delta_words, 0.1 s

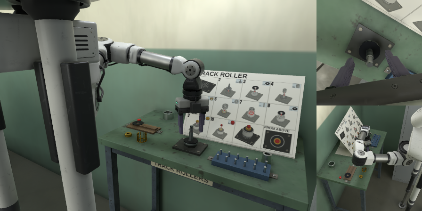R 122 312 732, 1 100 0, 98 -1 19, 66. Base. Camera 387, 0 29 96, 100 0 0

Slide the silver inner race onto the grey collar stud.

R right 6 up 30 near 2 cw 1 close 14
